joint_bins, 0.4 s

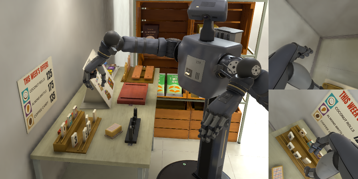R joints 97 30 -76 89 -114 98 -107, 607 -128 262, -10 6 -99, 95 -30 -11, 36, tips 15 20 124, 24 69 125, 7 73 125, -10 40 66, -21 39 60. L joints 31 71 7 115 74 -99 22, 453 428 267, 0 0 -100, -100 0 0, 96, tips 15 12 123, 21 -106 124, 4 -106 125, -13 -107 122, -28 -104 102. Torso joints 650. Camera 1085 906 752, -50 -76 -41, -83 55 0

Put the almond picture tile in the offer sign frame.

112 144 121 100 123 116 126 70 128 129 127 128 128 128 128 126 128 128 128 128 128 128 128 128 128 128 128 128 128 128 255 128 128 128 128 128 128 128 128 128 128 128 128 128 128 128 128
